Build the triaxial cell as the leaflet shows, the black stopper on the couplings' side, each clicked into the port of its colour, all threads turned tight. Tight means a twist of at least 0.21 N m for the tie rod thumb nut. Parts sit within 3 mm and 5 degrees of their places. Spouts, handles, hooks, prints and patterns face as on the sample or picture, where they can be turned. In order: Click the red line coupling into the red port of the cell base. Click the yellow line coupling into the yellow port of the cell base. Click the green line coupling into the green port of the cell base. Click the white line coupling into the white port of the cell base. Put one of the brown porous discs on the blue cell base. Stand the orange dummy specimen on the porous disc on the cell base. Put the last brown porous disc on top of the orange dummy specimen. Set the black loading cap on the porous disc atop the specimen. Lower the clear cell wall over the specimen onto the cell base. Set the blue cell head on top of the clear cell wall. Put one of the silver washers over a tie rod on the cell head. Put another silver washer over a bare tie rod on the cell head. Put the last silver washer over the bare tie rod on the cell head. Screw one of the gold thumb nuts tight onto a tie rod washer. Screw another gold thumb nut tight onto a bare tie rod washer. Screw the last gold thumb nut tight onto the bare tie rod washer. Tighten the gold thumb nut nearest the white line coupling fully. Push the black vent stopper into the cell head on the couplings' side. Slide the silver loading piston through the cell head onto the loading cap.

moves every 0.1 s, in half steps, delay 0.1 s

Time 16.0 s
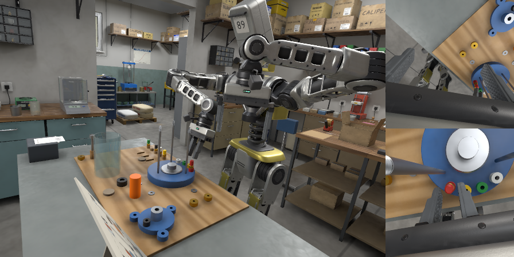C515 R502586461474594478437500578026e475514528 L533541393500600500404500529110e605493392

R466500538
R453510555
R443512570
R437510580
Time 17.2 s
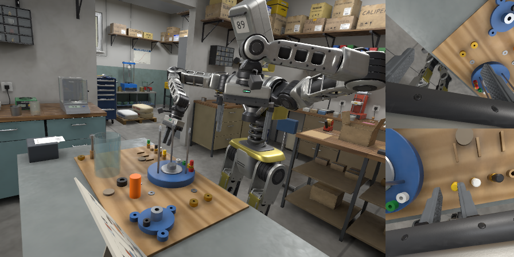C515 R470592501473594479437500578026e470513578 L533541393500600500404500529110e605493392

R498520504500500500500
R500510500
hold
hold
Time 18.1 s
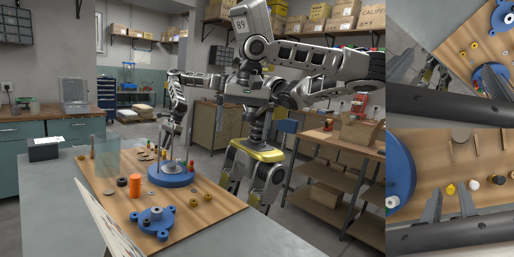C515 R469599501473594479437500578026e469517577 L533541393500600500404500529110e605493392

R502530499
R502518499
R500508500
hold
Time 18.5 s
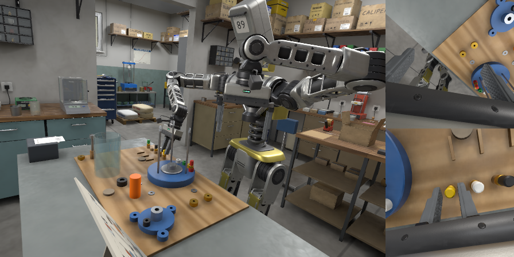C515 R470603501473594479437500578026e469519576 L533541393500600500404500529110e605493392

hold
R500500500500500500474
hold
hold
hold
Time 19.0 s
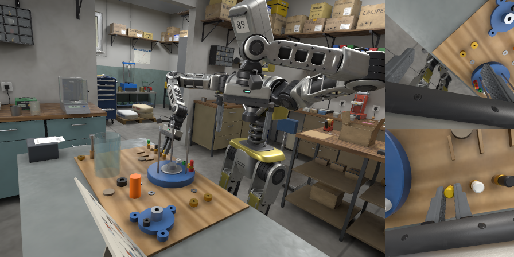C515 R470603501473594478437500578014e469519576 L533541393500600500404500529110e605493392

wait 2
R500488500
R500474500
R502456496
R510446490
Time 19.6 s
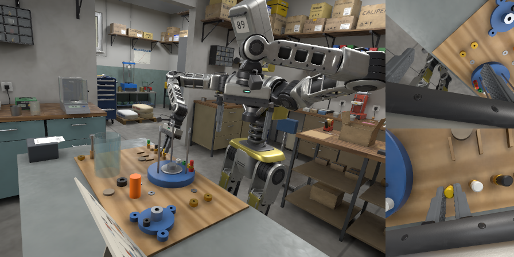C515 R470600501473594479437500578014e469517577 L533541393500600500404500529110e605493392

R524454474
R542470457
R556482438e490490418
R568486426
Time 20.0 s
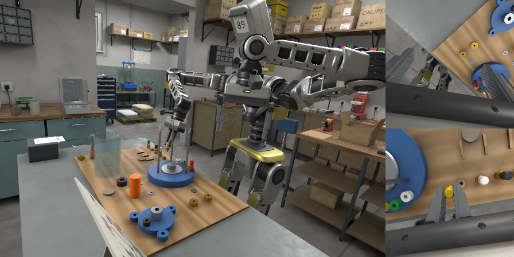C515 R476591495473594479438500578014e468513567 L533541393500600500404500529110e605493392

R572486421
R575486422
R571486427
R562488435
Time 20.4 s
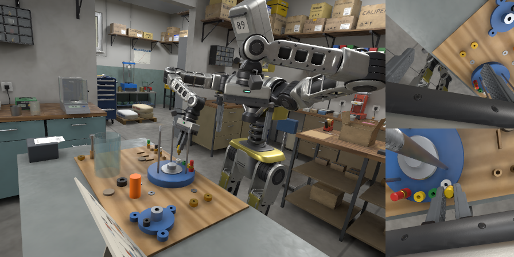C515 R492588478473594479438500578014e469514544 L533541393500600500404500529110e605494392

R544500452
R529514470
R514522485
R506524494
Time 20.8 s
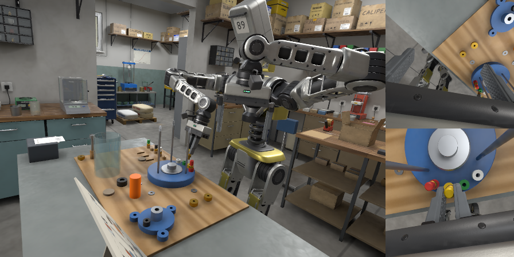C515 R500589468473594479438500578014e472516534 L533541393500600500404500529110e605494392

R500516500
hold
hold
hold
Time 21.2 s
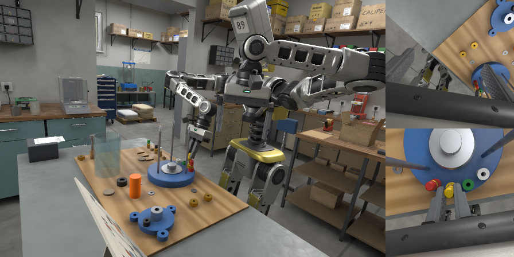C515 R501592468473594479437500578014e472517533 L533541393500600500404500529110e605494392

R502504499
R502508499
R500514500
R500516500
R500516500
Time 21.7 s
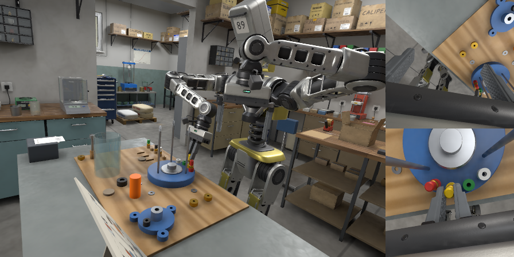C515 R501593468473594478437500578014e472519533 L533541393500600500404500529110e605494392

R500520500
R500522500
R500524500
R500528500
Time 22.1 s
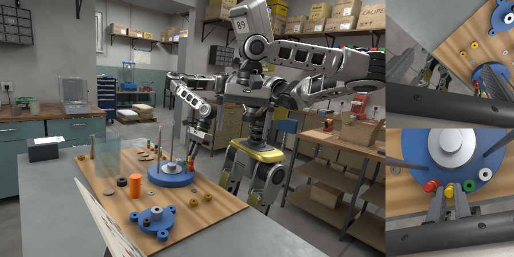C515 R501594468472594478438500578014e473519533 L533540393500600500404500529110e605493392

R500532500
R500536500
R500540500
hold
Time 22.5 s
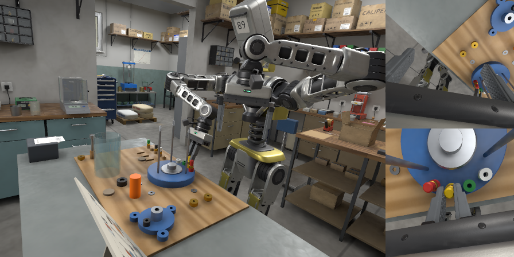C515 R501596468472593478438500578015e473520532 L533541393500600500404500529110e605494392

R501530502
R501520502
R501510502
R501502502
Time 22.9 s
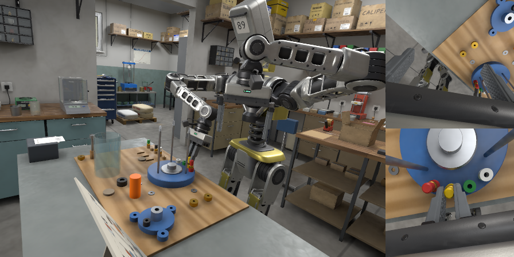C515 R501596468472593478438500578014e473520533 L533541393500600500404500529110e605494392

R500494500
hold
hold
R500500500500500500500
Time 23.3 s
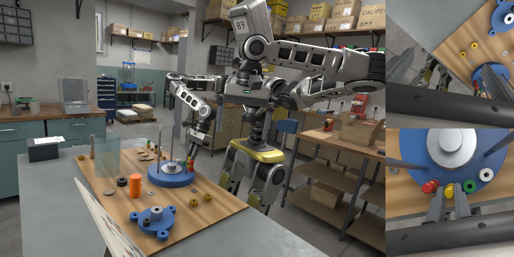C515 R500596468473594478437500578014e473520533 L533541393500600500404500529110e605494392

hold
hold
hold
R501500502500500500510
R501500502500500500507
